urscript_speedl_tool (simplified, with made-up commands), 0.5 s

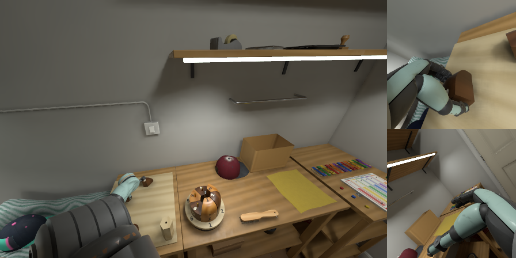R 421 463 -69, -25 2 97, 97 -6 25, 81, tips 13 -10 103, 18 89 104, 3 90 105. L -392 682 462, -2 100 1, 90 2 -43, 48, tips 13 -9 104, 18 -69 105, 3 -69 105. Base. Head 46 28. Camera 1539, -1 48 88, 100 1 0

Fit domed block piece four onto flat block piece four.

right: speedl(in_tool([-0.001, 0.001, -0.001, 0.00, 0.00, 0.00]), a=5)
right: rq_move(0)
right: set_thumb([0.000, 0.000, 0.000])
right: set_index([0.000, 0.000, 0.000])
right: set_middle([0.000, 0.000, 0.000])
left: speedl(in_tool([0.166, 0.200, -0.097, 0.00, 0.02, 0.56]), a=5)
left: rq_move(151)
left: set_thumb([0.000, 0.000, 0.000])
left: set_index([0.000, 0.000, 0.000])
left: set_middle([0.000, 0.000, 0.000])
set_base([0.000, 0.000, 0.000])
set_head([0.00, 0.00])
